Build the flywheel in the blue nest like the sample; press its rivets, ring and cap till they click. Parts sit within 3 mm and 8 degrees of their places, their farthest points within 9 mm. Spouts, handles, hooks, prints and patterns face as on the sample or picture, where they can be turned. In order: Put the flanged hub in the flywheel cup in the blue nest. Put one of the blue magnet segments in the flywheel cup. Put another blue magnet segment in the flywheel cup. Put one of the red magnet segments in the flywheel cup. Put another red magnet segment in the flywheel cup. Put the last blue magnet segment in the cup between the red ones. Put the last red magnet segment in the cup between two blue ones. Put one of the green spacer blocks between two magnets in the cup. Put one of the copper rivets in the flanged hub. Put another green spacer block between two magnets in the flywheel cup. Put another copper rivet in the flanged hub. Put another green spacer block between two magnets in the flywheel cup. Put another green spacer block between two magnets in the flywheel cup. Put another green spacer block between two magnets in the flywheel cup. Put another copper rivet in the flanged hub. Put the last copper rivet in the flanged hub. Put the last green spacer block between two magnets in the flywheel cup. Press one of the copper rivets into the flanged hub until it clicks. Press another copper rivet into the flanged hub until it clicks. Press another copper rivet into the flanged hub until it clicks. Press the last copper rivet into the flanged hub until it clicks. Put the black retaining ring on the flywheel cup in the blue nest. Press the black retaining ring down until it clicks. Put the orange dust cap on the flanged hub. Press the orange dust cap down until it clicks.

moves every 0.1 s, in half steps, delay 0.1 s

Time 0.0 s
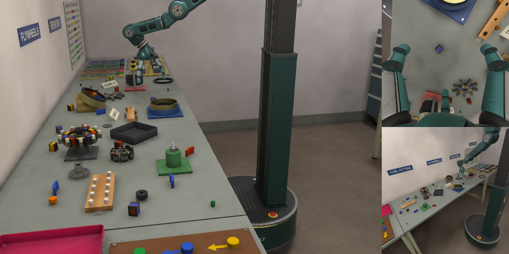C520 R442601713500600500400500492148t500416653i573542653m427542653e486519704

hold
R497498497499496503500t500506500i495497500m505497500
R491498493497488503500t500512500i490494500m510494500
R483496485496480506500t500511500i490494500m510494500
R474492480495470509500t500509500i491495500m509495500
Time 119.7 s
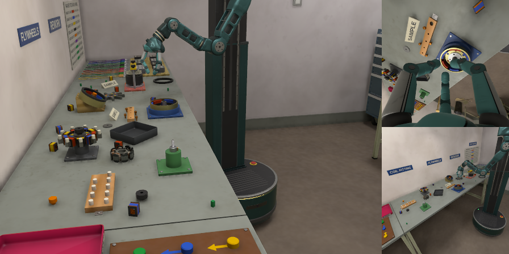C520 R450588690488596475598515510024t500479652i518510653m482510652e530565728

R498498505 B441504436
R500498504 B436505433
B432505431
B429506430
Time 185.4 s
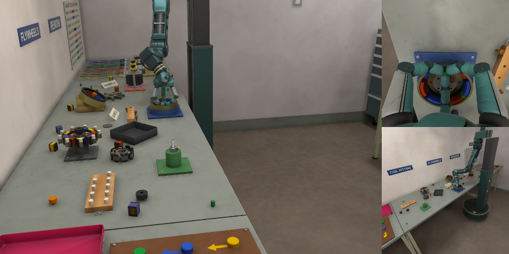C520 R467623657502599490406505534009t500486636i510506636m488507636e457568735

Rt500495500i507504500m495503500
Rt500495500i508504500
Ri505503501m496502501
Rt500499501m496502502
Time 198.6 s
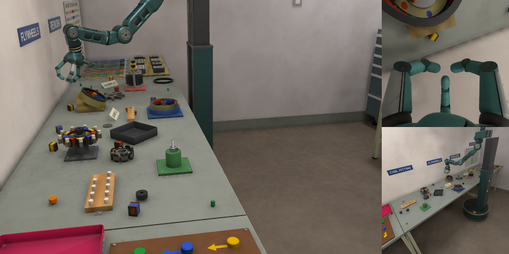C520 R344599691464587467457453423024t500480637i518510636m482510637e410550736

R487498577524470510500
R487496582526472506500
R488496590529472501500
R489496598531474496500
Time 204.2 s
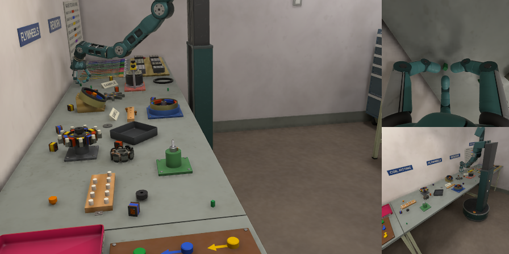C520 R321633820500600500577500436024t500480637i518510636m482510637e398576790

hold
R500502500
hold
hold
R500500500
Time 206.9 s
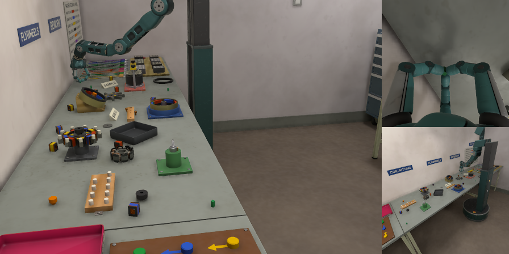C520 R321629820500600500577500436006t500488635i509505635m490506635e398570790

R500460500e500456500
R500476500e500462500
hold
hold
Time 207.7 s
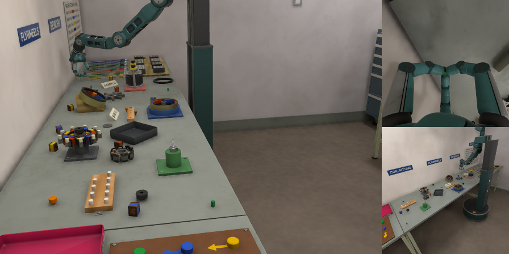C520 R321620820500600500577500436006t500488635i509505635m490506635e398561790

R517492454500494500500
R530488422500488500500
R538482404502486499500
R541482392501486497500
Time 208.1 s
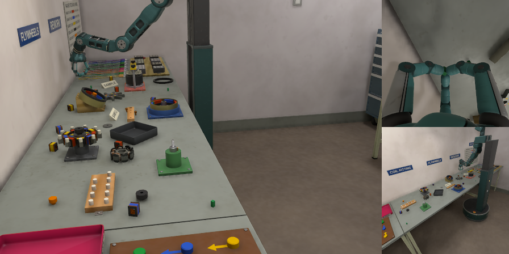C520 R325618809499600501580501441006t500488635i509505635m490506635e403567786

R540482390501484497500
R533482388499484498500
R527482389499484498500
R523482386498484496500
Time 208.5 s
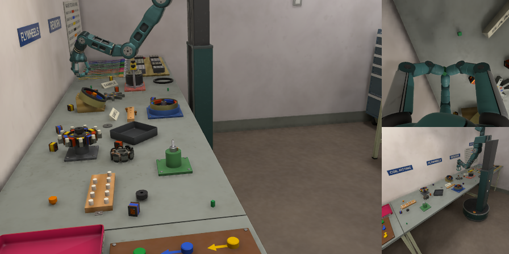C520 R333614786500600501586501450006t500488635i509505635m490506635e411575775

R523482386498484496500
R523482386499484498500
R524480388501484497500
R524480388501484497500
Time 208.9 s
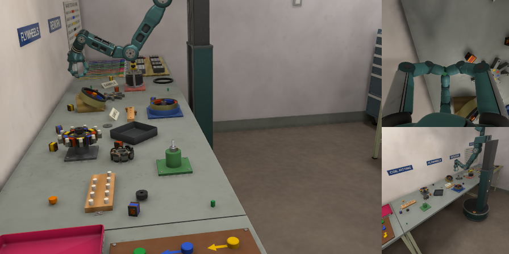C520 R338611763501600502592500460006t500488635i509505635m490506635e414577766

R522478387499484498500
R522480387499484498500
R522480387499484498500
R522480387499482498500
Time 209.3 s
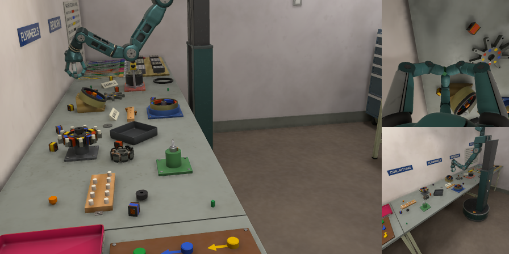C520 R342607739502600503596499471006t500488635i509505635m490506635e414575756

R524478388499482498500
R535480392499482498500
R547482400499482498500
R563488408499482498500
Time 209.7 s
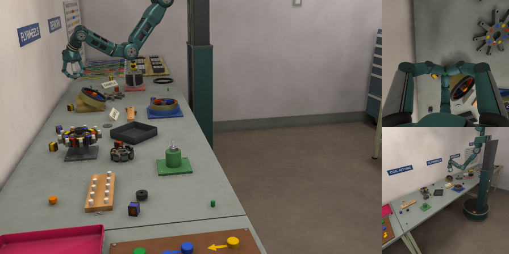C520 R349602716503600503599498484006t500488635i509505635m490506635e415572745

R575494414499482498500
R585500419499482498500
R589500423499482498500
R593500428501482497500
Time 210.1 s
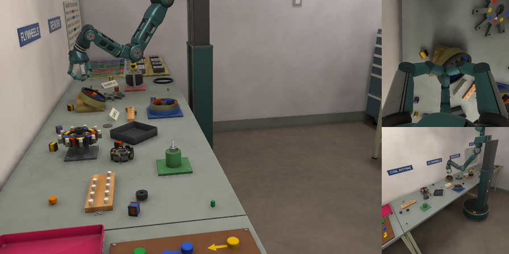C520 R364601698503600503600497497006t500488635i509505635m490506635e422573737

R596500434500482496500
R598500439498482496500
R602500444498482496500
R605500449499480498500
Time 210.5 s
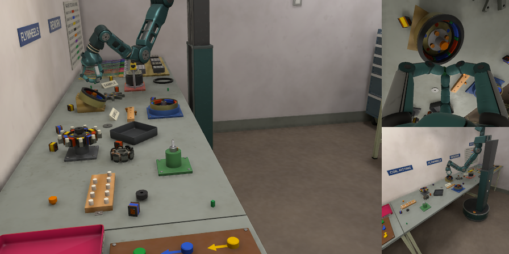C520 R384601685504600504599495510006t500488635i509505635m490506635e431575732

R607502455499480498500
R610510462501480497500
R610516467500480496500
R610522473500480496500
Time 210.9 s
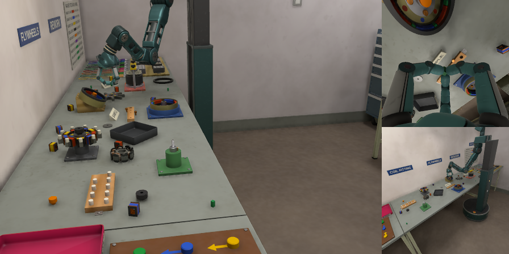C520 R407602676505600505597494524006t500488635i509505635m490506635e442577730

R613524480498482496500
R614524487498482496500
R612522494498480496500
R613522500501478497500
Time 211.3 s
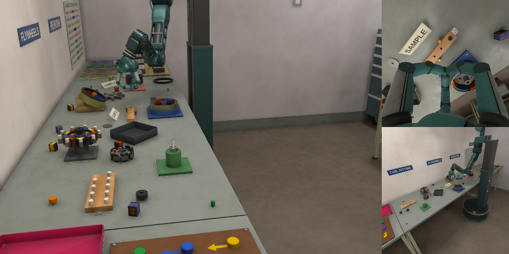C520 R430607672506600505593493537006t500488635i509505635m490506635e452580732

R613524506501478497500
R614526513498480496500
R611524521498480496500
R609526528500478496500
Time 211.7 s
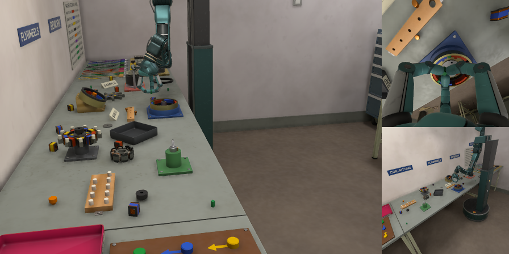C520 R454612673506600506586492551006t500488635i509505635m490506635e462583737

R605526532500480496500
R583522528500484496500
R555518522498488496500
R527510512
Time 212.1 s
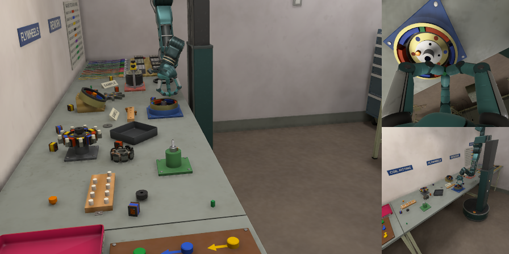C520 R473617679507600507578490561006t500488635i509505635m490506635e468586744

R509504505
R500500500502500499500
hold
hold
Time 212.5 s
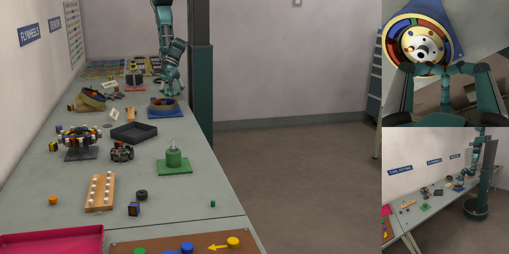C520 R476618680508599507577490563006t500488635i509505635m490506635e468586745

R501512502500496500500
R503522503497494499500
R502522504
R501514502500498500500
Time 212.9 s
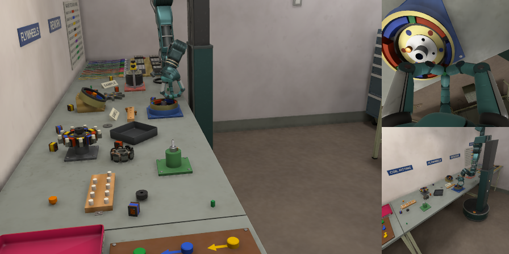C520 R476621680508599506575490565006t500488635i509505635m490506635e468587747

R501510502
R503508501
R503506501
R501504502
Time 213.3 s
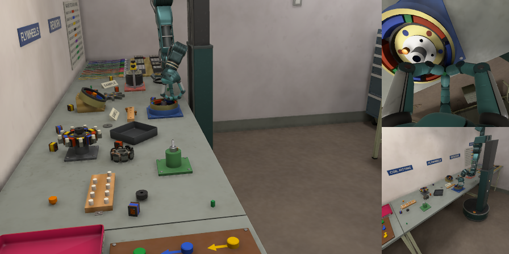C520 R476623681508599507575489565006t500488635i509505635m490506635e468587748

hold
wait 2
Rt500504498i494497496m506496496
Rt500500499i499500500m501500500
Rt500499500i501500500m499500500
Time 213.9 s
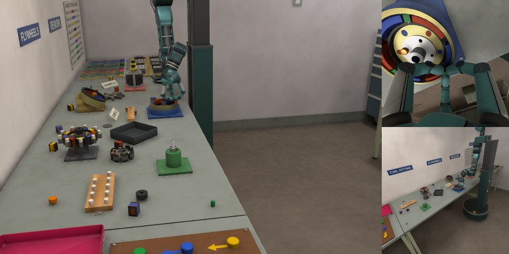C520 R476624681508599507575490565006t500488635i509505635m490506636e468587748

Rt500498500i502501500m498501500
Rt500498500m498501500
Rt500497500i502501500m498501500
Rt500495500i506503500m494503500
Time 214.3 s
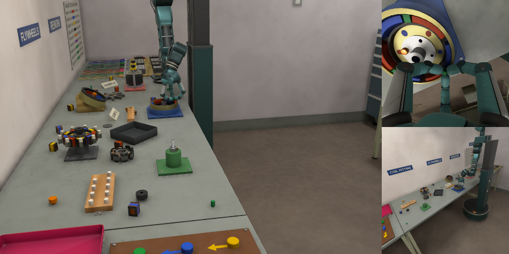C520 R476623681508599507575490565010t500485635i511506636m488507636e468587748

Rt500496501
Ri504503501
hold
R500496500t500498501m500500501
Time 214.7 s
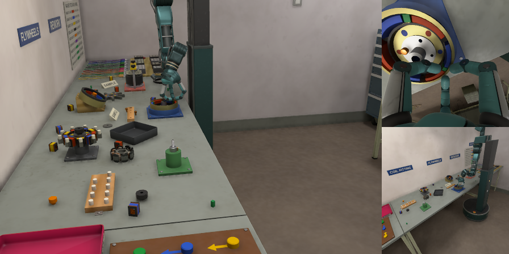C520 R476623681508599507575490565021t500481636i516509636m483510636e468587748

R500494500
R499492498
hold
R500498500
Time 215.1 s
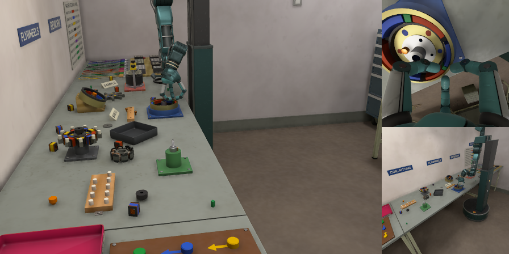C520 R476623681508599507575490565023t500480637i517510636m483510637e468587748

hold
Rt500501500
R492492497500502500500
R480476493500508500500
R453464487501516502500
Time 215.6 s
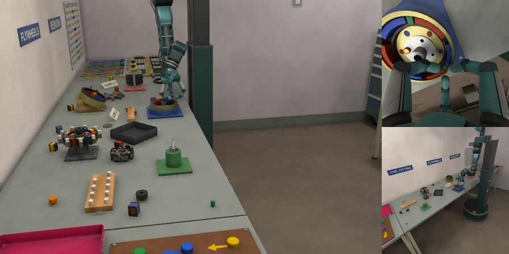C520 R475621681508599507576490564022t500480637i517510636m483510637e468587747

R422464481502526504500
R397470478502534504500
R388474482502536504500
R389476488502536504500
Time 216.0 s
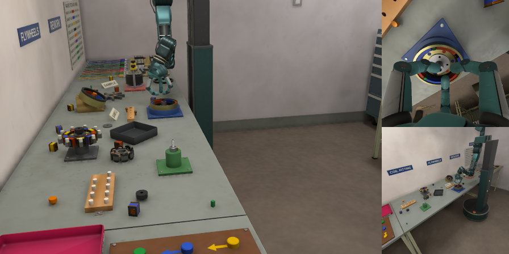C520 R459614677508600506587490548022t500480637i517510636m483510637e465585742

R390476497502536506500
R389476504502536506500
R389476510502536504500
R390476518500534504500
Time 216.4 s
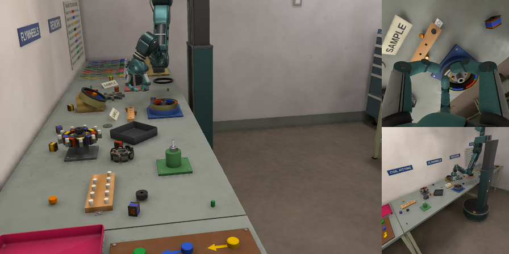C520 R435609677507600505597492524022t500480637i517510636m483510637e457583736

R393476524500534504500
R393476530502534504500
R393476534502534504500
R398482541502534504500
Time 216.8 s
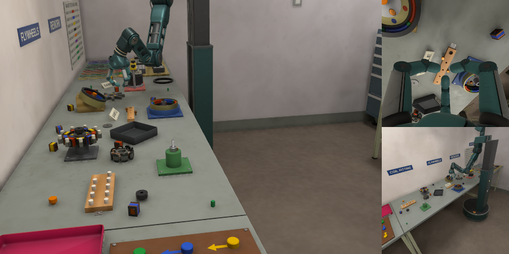C520 R413604682506600504600494499022t500480637i517510636m483510637e448580733

R398490547502534504500
R399496554502534504500
R401498559502534504500
R405498564500532504500
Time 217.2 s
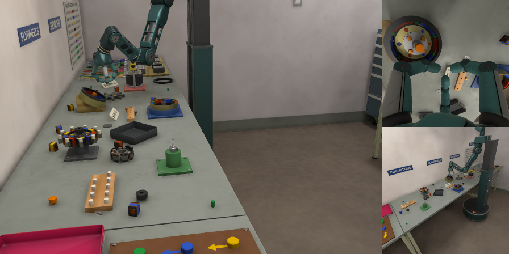C520 R392602692505600504597496475022t500480637i517510636m483510637e437578733

R412500570500532504500
R416500574502532504500
R419500580502534504500
R422502583502532504500
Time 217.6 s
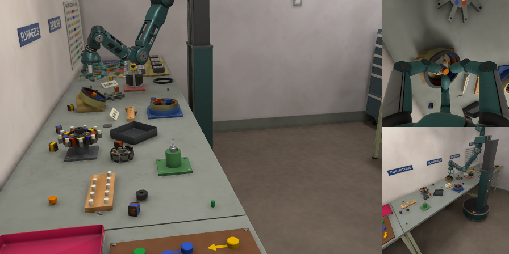C520 R374602707504600503588498453022t500480637i517510636m483510637e428577738

R426506588502532504500
R434512591501532502500
R439520593501532502500
R445526595502530504500
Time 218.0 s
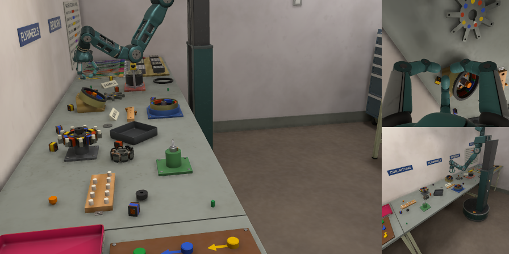C520 R359604725504600502575499434022t500480637i517510636m483510637e420575744

R450530597500530504500
R455530599499530503500
R460530601501530502500
R464528604501528502500
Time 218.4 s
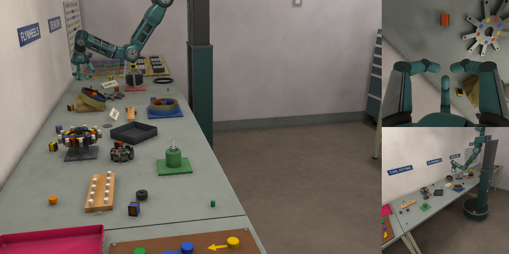C520 R349610746502600501559500419022t500480637i517510636m483510637e416575753

R469528606501528502500
R475528606501530502500
R480528606502530504500
R485528608502530504500
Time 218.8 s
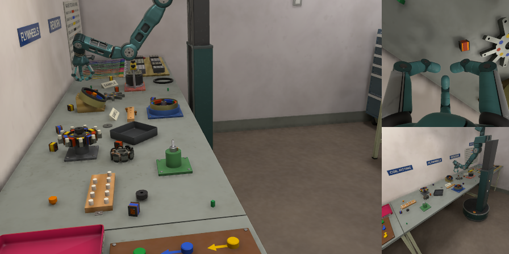C520 R343616768502600501540500409022t500480637i517510636m483510637e412575762

R490528611499528503500
R497528610499528503500
R501528610501528502500
R504524596501524502500
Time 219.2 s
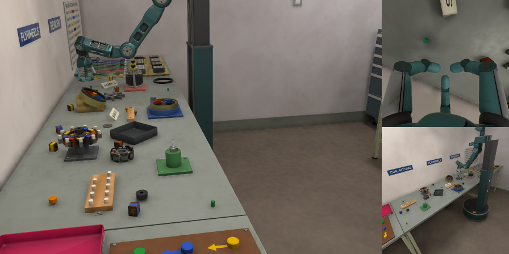C520 R341622790500600500521500402022t500480637i517510636m483510637e410574772

R505518574500520500500
R505510543500512500500
R503502518
R502500504
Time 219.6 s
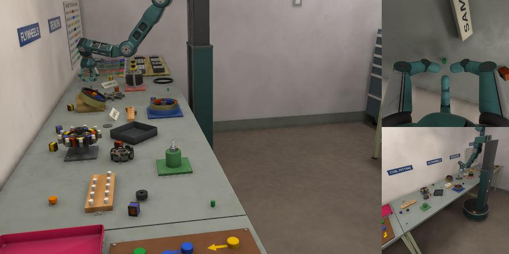C520 R342626804500600499509499400022t500480637i517510636m483510637e409573779

hold
hold
hold
R500504500502512499500
R500508500502524499500
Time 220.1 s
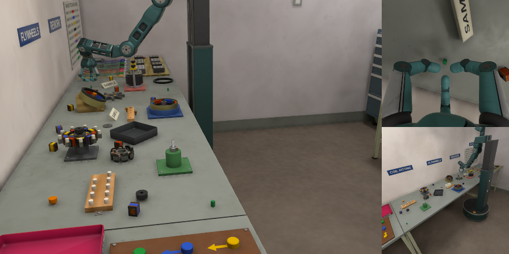C520 R342626804500600500509500400022t500480637i517510636m483510637e409573779

R498512501500528500500
R498514501500528500500
R500516500500528500500
R502520499500526500500
